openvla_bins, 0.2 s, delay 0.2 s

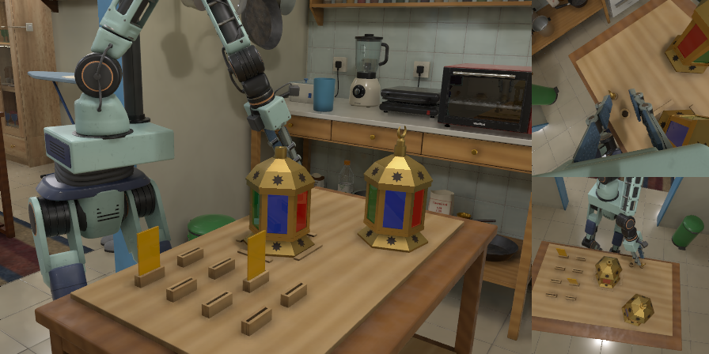R 60 -38 1318, 37 78 50, 56 24 -79, 40. Camera 480, 2 -96 -28

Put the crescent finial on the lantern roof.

130 135 140 128 124 128 75
